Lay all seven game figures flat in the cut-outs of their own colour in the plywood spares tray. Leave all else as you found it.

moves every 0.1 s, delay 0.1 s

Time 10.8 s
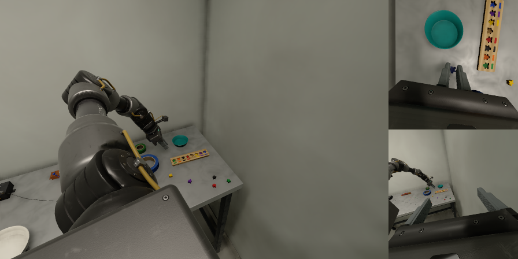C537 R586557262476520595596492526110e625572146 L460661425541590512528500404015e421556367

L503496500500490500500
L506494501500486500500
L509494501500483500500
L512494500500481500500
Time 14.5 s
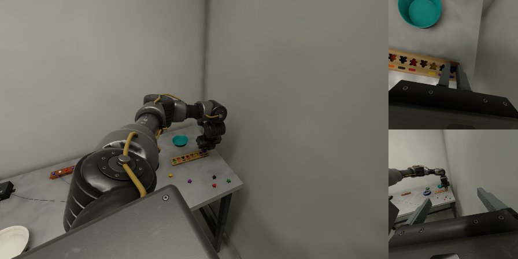C537 R586557262476520595596492526110e625572146 L510662422485591540593500536015e467578378

L500504500
L500503500
L500502500
hold
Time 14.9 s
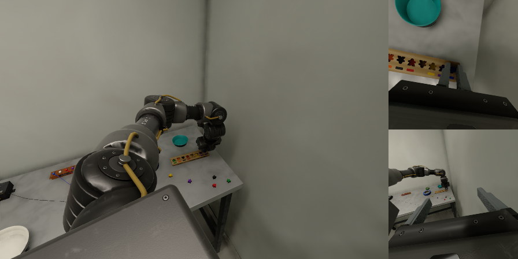C537 R586557262476520595596491526110e625572146 L510664422485591539593500536015e467578377

L500501499
L500500499501500500500
L500500500
hold
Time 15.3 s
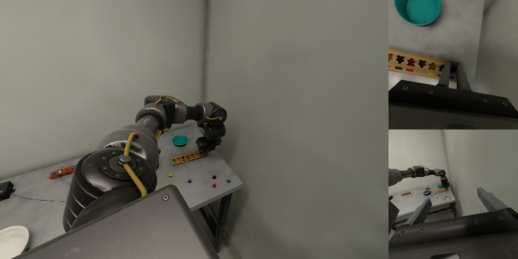C537 R586557262476520595596491526110e625572146 L510664422485590540593500536015e467579377

L500500500500500500511
hold
hold
hold
